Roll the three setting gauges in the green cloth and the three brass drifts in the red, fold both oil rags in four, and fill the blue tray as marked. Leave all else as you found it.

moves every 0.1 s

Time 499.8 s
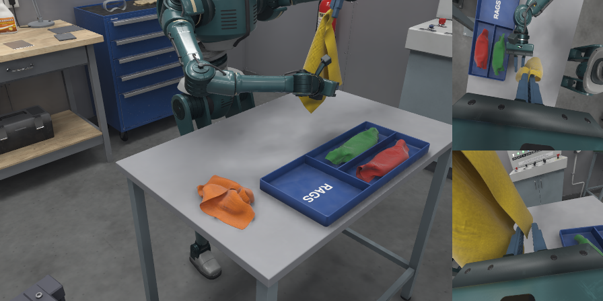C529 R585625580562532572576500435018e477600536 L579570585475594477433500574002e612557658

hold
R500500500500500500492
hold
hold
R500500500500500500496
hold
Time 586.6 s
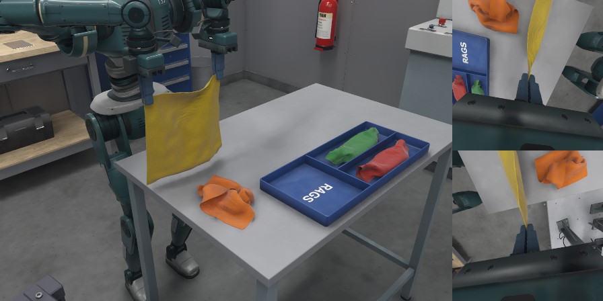C529 R447598487499600500568501426002e373543487 L491599531500600501432499574002e519530599

R514495492 L515494493e500499500
R513496493 L513496494
R510497495 L510497495
R507499496 L508499496
R505500497 L505500497
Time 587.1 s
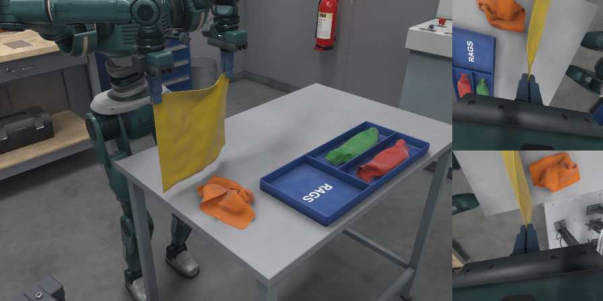C529 R453597485499600500568501426002e379542487 L497598529500600501432499574002e519530599

R503500498 L503500498
hold
R500500500
hold
hold
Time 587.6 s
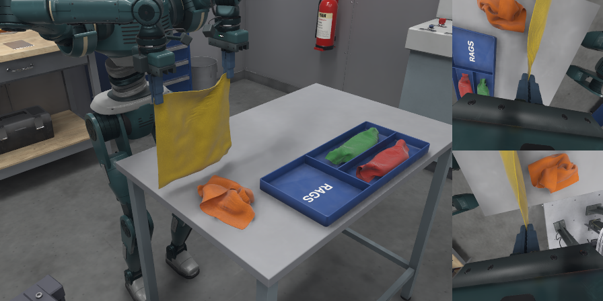C529 R453597484499600500568501426002e379542487 L497598528500600501432500574002e519530599

hold
hold
hold
hold
hold
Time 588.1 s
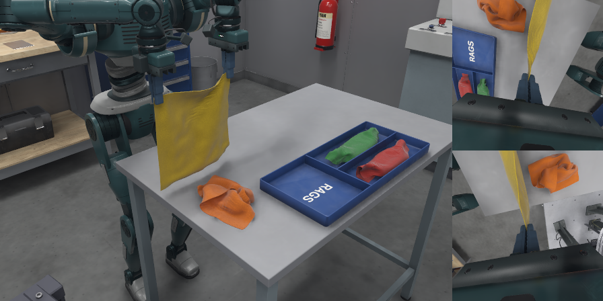C529 R453597484499600500568501426002e379542487 L497598528500600501432500574002e519530599

hold
hold
hold
hold
hold
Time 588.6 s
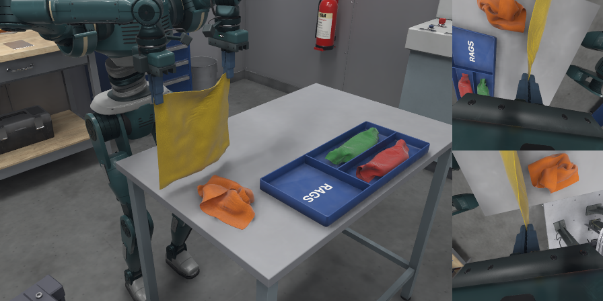C529 R453597484499600500568501426002e379542487 L497598528500600501432500574002e519530599

hold
hold
hold
hold
hold
